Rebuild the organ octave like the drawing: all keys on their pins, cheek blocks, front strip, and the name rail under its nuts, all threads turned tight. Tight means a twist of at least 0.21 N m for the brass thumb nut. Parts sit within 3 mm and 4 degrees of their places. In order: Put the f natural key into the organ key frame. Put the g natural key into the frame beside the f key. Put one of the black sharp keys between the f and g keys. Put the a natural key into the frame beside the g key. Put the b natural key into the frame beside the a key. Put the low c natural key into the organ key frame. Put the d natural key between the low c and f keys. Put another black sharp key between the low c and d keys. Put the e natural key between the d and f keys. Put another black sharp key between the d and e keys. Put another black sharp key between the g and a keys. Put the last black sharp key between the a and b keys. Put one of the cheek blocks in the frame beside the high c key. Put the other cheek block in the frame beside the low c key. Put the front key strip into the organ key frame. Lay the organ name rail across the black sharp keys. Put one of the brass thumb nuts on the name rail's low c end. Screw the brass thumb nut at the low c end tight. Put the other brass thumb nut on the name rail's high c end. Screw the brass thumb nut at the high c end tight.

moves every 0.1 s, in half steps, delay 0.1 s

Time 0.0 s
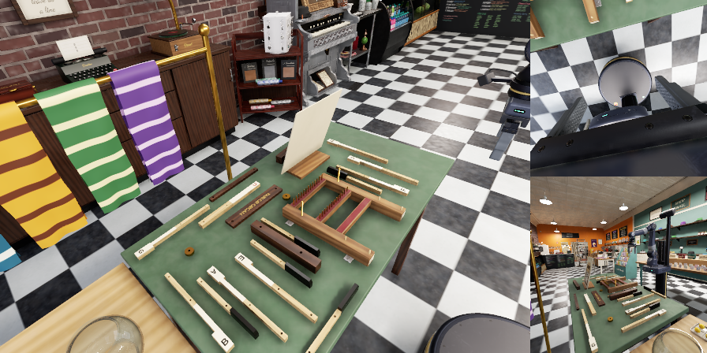C538 R636603396501600499562500578110e691516339

hold
R500494500
R500480500e500482500
R503464500e500464500
R503456500e500456500
R500460500e500458500
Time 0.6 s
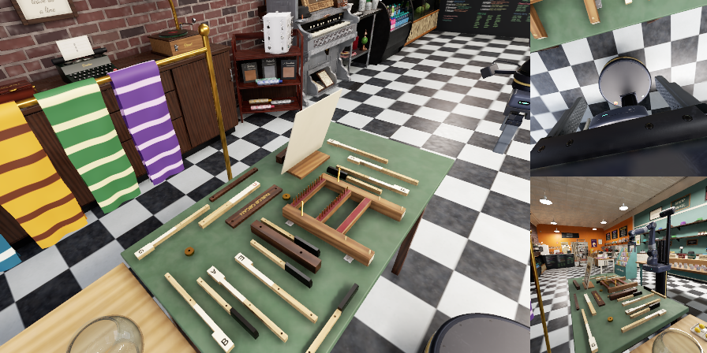C538 R636596396501600499562500578110e691510338

R500470500e498464501
hold
hold
hold
hold
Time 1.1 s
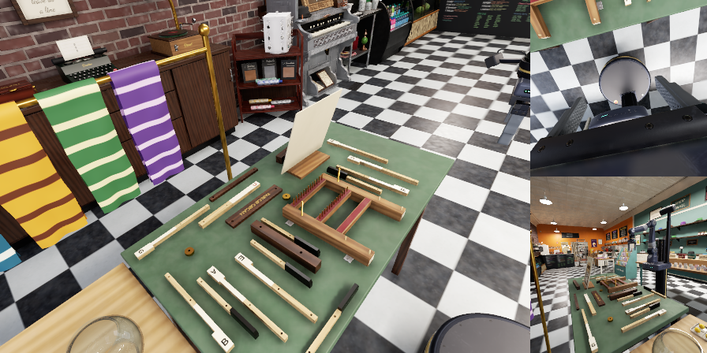C538 R636592396501600499562500578110e691505339

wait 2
B504502502
B511505505
B519509509
B526514512
B533517516
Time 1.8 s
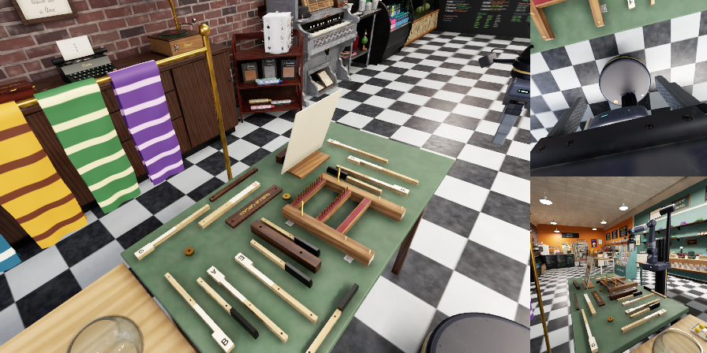C538 R629592396500600499561500579110e683505340

B539520519
B545523522
B549526523
B553528525
B557530527
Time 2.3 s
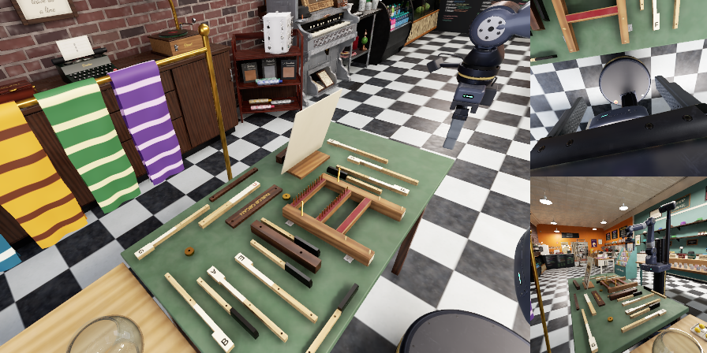C538 R597592395501600499554500584110e653505343

B559531529
B561532530
B561532530
B561532529
B560532529
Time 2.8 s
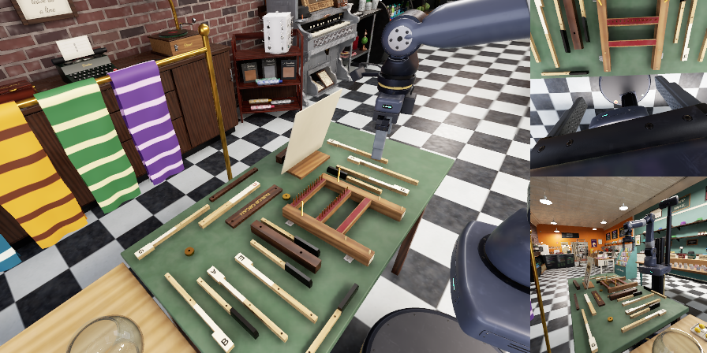C538 R553592388501600499544500590110e615505343

B558531528
B554528526
B550526524
B544523521
B538520518
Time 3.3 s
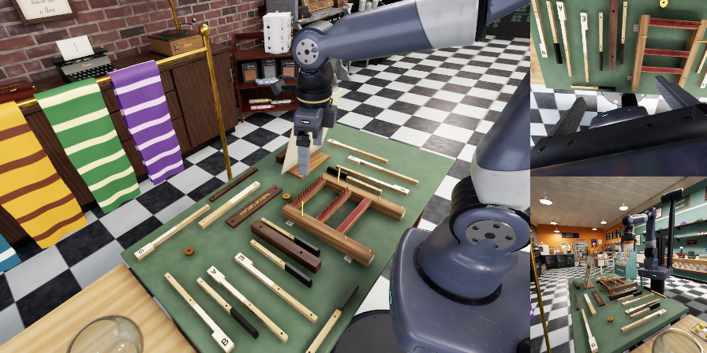C538 R513592378501600499535500594110e581505339

B533516516
B527513513
B519510509
B511506505
hold
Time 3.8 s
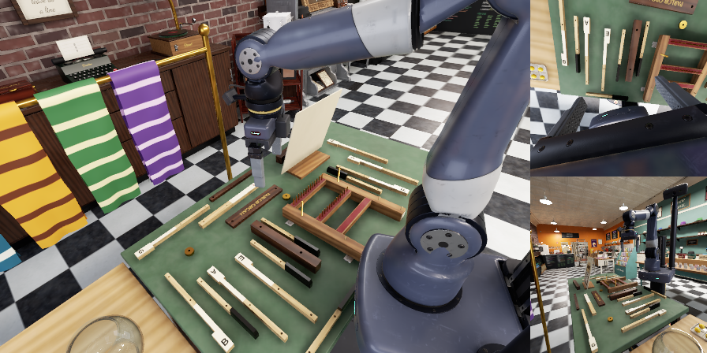C538 R495592371501600500531500595110e566505337

hold
hold
hold
hold
E490503
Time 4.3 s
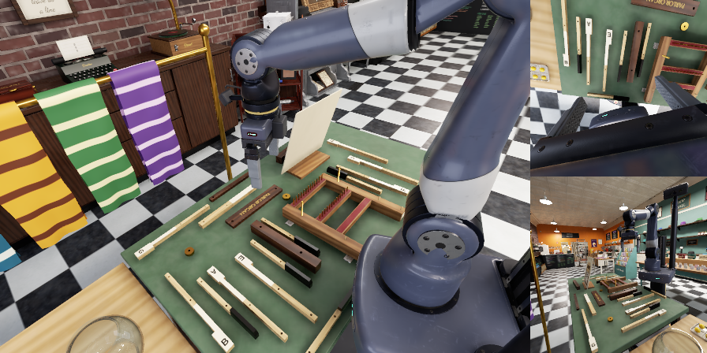C538 R495592371501600500530500595110e566505337

E466509
E432518
E401526
E381532
E377533
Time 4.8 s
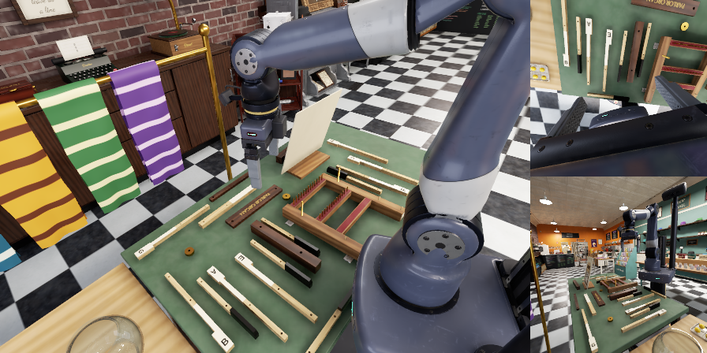C538 R495592371501600500530500595110e566505337

E390529
E419522
hold
hold
hold
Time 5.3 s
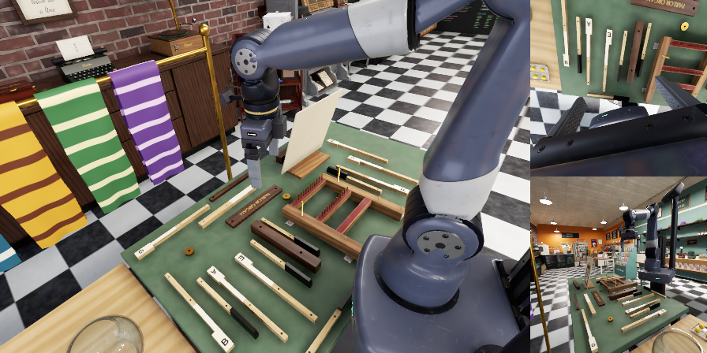C538 R495592371501600500530500595110e566505337

hold
hold
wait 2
R509506512500502500460
R522516526500502500460
R542528548500504500460
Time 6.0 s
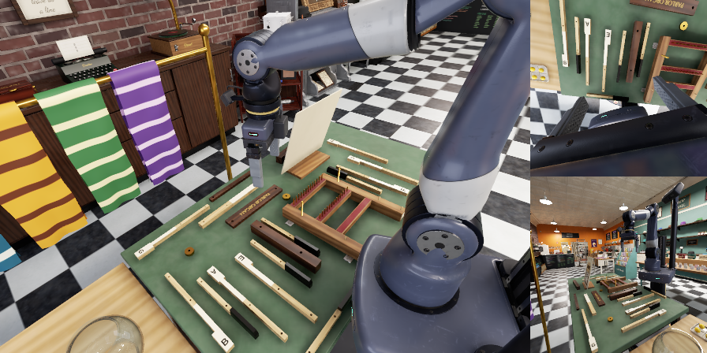C538 R497594374501600499531500595096e567505337

R559538567500508500460
R568546579500510500460
R571550583500510500460
R572552585501510498460
R573552586503510499464
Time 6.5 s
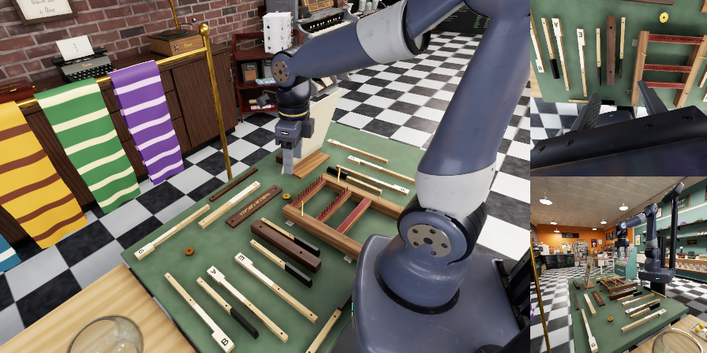C538 R515606395500600498539501592051e564505342

R573552586503510499500
R574552585501510498500
R574552585501510498500
R572550585503508499500
R575552587503510499500
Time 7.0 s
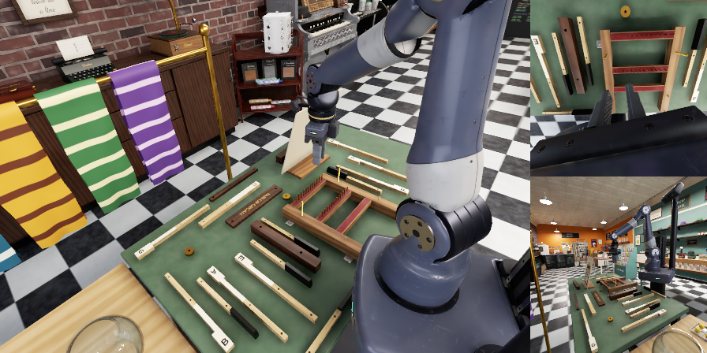C538 R534621418500600499548501588024e561509358

R575552587500510500500
R573552586500510500500
R573552586501510498500
R573552586501510498500
R573552586503510499500
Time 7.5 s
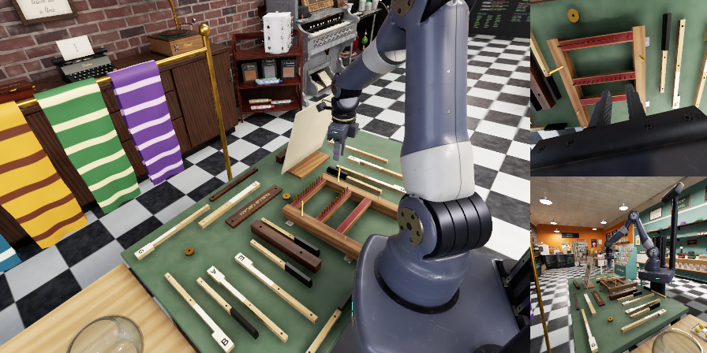C538 R554635441500600498556502583024e564518381

R573550586503510499500
R572552585501510498500
R567556581501508498500
R564562574500508500500
R551570560502508501500
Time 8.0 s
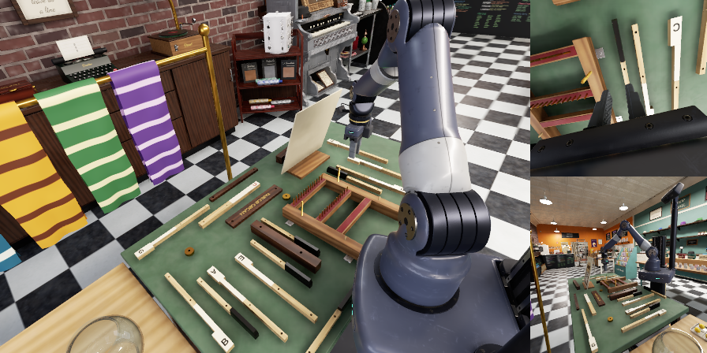C538 R573651463500600498563502578024e572534402

R536576543
R519576524501502498500
R509570512501502498500
R504552505
R502532501
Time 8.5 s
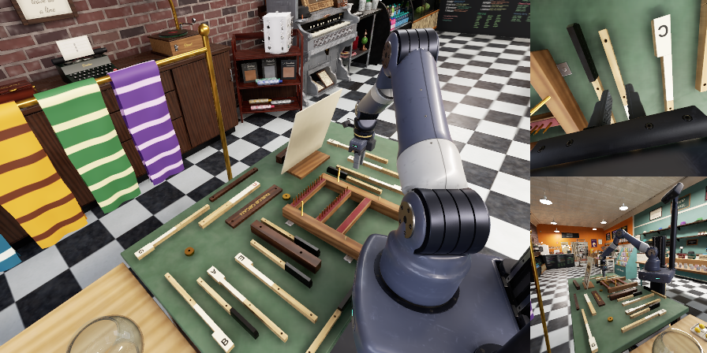C538 R579670470500600498565501576024e576549413

R498514499
hold
hold
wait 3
R499496497
hold
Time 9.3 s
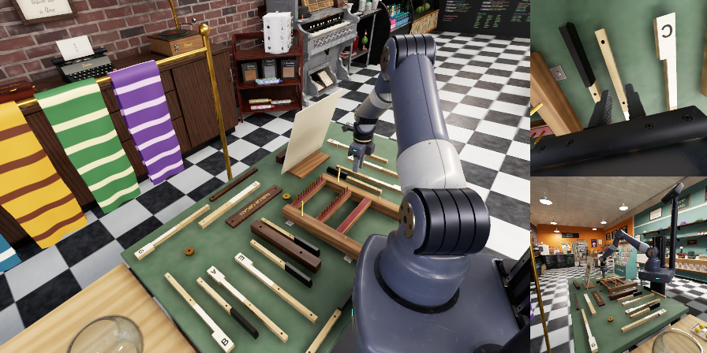C538 R579672470500600499565501576024e576550413

hold
hold
R501516498
R501532498
R501534498
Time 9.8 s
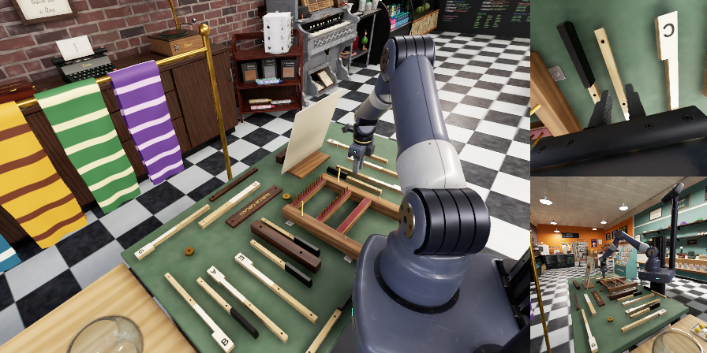C538 R579675470500600499565501576024e576553415

R501528498500500500476
R501516498
hold
hold
R498496499
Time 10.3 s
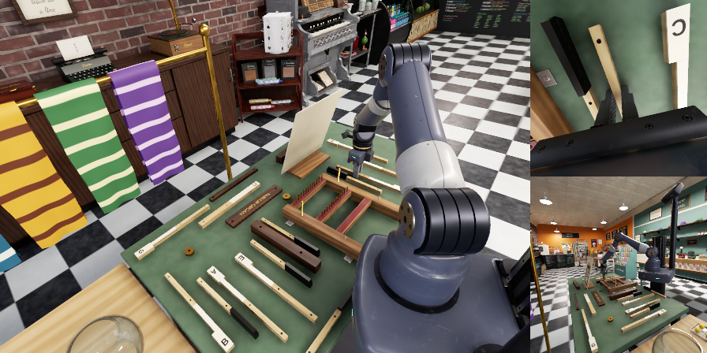C538 R579679470500600498565501576011e576555416

R498482499
R499460497
R495428493
R489402487
R474396469
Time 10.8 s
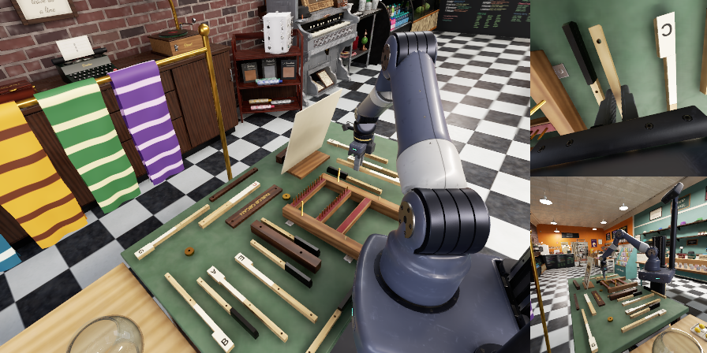C538 R578665469500600499565501576011e575545410

R457402449
R440424430500502500500
R426448415
R419474407
R419490407498502499500
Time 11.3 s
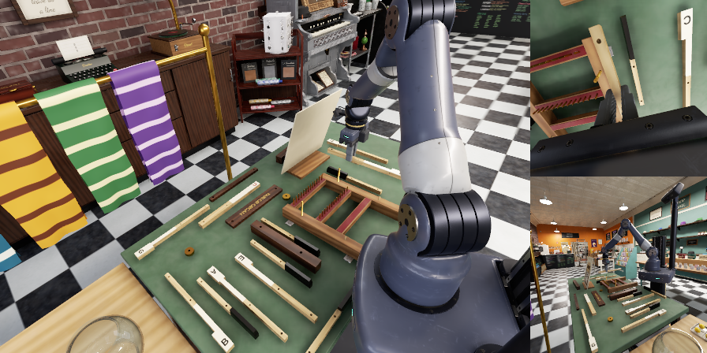C538 R562647450500600499566500575011e566526393

R418498404
R419500407
R427512416499502502500
R441526433
R462544456
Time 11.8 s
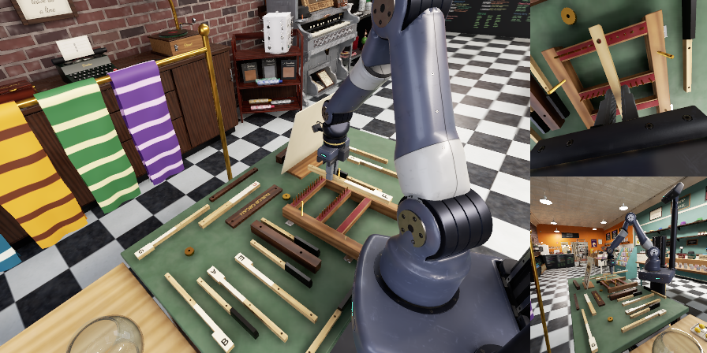C538 R542649427501600499567500574011e556520382

R480556475
R491548491
R497532496
R501514498
hold
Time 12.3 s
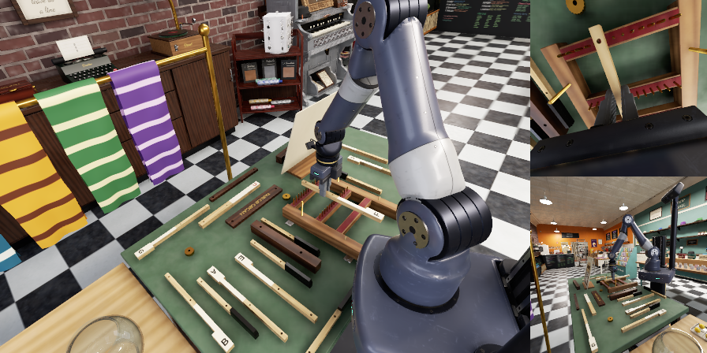C538 R539660423500600499567501574011e552525389

hold
hold
hold
R500500500
R502500501
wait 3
R500510500
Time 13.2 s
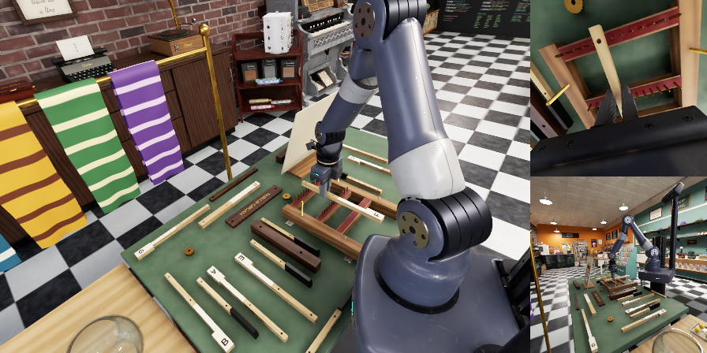C538 R539660424500600499567501574011e552525389

R500522500
R500528500502500501500
R500530500
R500528500
R500522500
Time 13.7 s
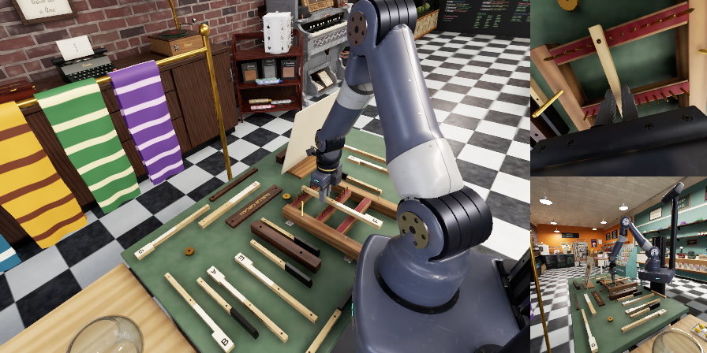C538 R539667424500600499567501574011e550530394

R500512500
hold
hold
R501500498500500500510
R501500498500500500506
hold
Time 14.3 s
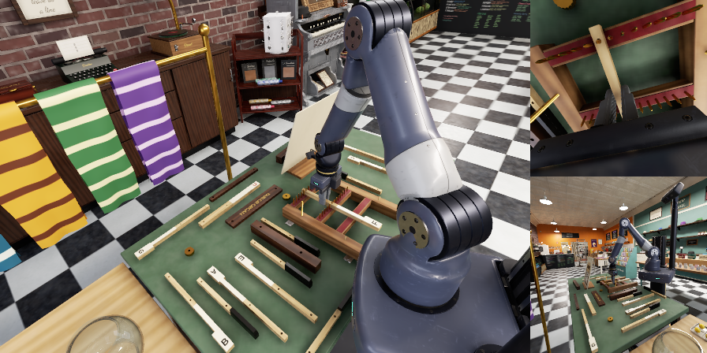C538 R539669424500600499567501574016e549531395

hold
R500496500
R500482500
R498464499500500500507
R489436499500504500500
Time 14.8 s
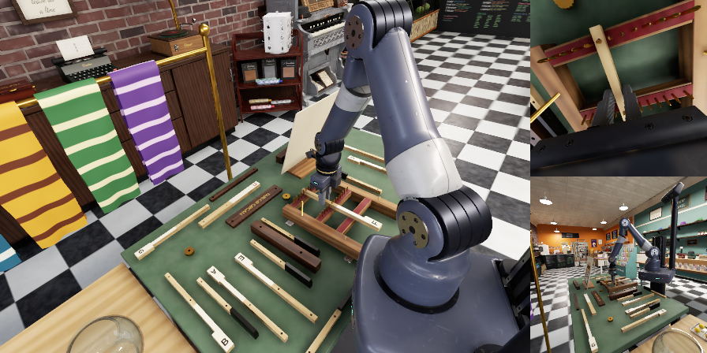C538 R539666424500600499567501574017e550528392

R471418498500512500500
R434444495500526500500
R400484495500538500500
R382510494500544500500
R380518493500546500500
